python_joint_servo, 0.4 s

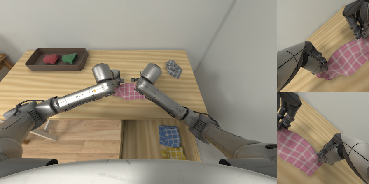R joints 28 14 -45 107 3 -92 50, 588 -35 918, -5 -1 -100, 100 8 -5, 0, tips 17 41 136, 27 54 136, 6 54 137, -11 52 132. L joints 34 39 -56 117 19 -81 64, 587 136 920, -4 1 -100, -99 11 4, 0, tips 16 -39 135, 25 -54 136, 7 -53 137, -11 -51 131. Torso joints 833. Base. Head 0 56. Camera 127 1 1519, 56 0 -83, 0 -100 0
right.servo_j([0.486, 0.237, -0.791, 1.864, 0.061, -1.606, 0.881])
right.gripper.move(0.000)
right.move_thumb(0.017, 0.041, 0.136)
right.move_index(0.027, 0.054, 0.136)
right.move_middle(0.006, 0.054, 0.137)
right.move_ring(-0.011, 0.052, 0.132)
left.servo_j([0.585, 0.689, -0.979, 2.034, 0.326, -1.412, 1.117])
left.gripper.move(0.000)
left.move_thumb(0.016, -0.039, 0.135)
left.move_index(0.025, -0.054, 0.136)
left.move_middle(0.007, -0.053, 0.137)
left.move_ring(-0.011, -0.051, 0.131)
torso.move(0.833)
base.move(0.000, 0.000, 0.000)
head.move(0.001, 0.976)

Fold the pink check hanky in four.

right.servo_j([0.521, 0.227, -0.770, 1.752, 0.103, -1.535, 0.864])
right.move_thumb(0.019, 0.061, 0.129)
right.move_index(0.023, 0.043, 0.131)
right.move_middle(0.006, 0.048, 0.133)
right.move_ring(-0.011, 0.051, 0.132)
left.servo_j([0.617, 0.660, -0.977, 1.920, 0.368, -1.358, 1.078])
left.move_thumb(0.018, -0.058, 0.129)
left.move_index(0.023, -0.046, 0.133)
left.move_middle(0.006, -0.047, 0.134)
left.move_ring(-0.011, -0.052, 0.131)
